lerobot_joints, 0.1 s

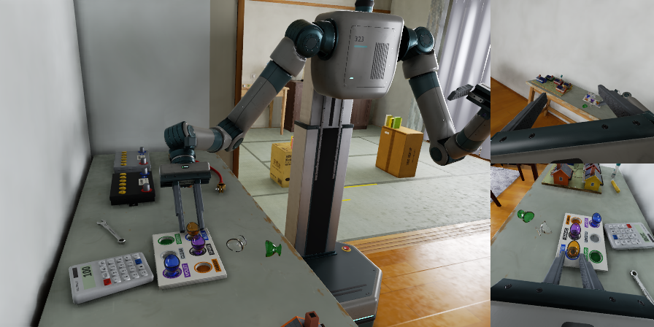R joints -15 31 48 96 60 -70 142, 435 -694 27, 71 0 -71, 0 -100 0, 35. L joints 20 13 -11 124 -107 64 -4, 568 0 328, 38 -92 -7, -83 -37 43, 128. Torso joints 759. Camera 1162 -811 443, -90 31 -32, 31 95 4
{"right_j1.pos": -15.3, "right_j2.pos": 30.7, "right_j3.pos": 47.8, "right_j4.pos": 96.3, "right_j5.pos": 60.1, "right_j6.pos": -69.6, "right_j7.pos": 142.0, "right_grip.pos": 28, "left_j1.pos": 20.1, "left_j2.pos": 13.4, "left_j3.pos": -11.1, "left_j4.pos": 124.0, "left_j5.pos": -107.0, "left_j6.pos": 64.4, "left_j7.pos": -3.9, "left_grip.pos": 100, "t1.pos": 758.8}

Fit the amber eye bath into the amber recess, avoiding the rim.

{"right_j1.pos": -15.3, "right_j2.pos": 30.7, "right_j3.pos": 47.8, "right_j4.pos": 96.3, "right_j5.pos": 60.1, "right_j6.pos": -69.6, "right_j7.pos": 142.0, "right_grip.pos": 25, "left_j1.pos": 20.1, "left_j2.pos": 13.4, "left_j3.pos": -11.1, "left_j4.pos": 124.0, "left_j5.pos": -107.0, "left_j6.pos": 64.4, "left_j7.pos": -3.9, "left_grip.pos": 100, "t1.pos": 758.8}
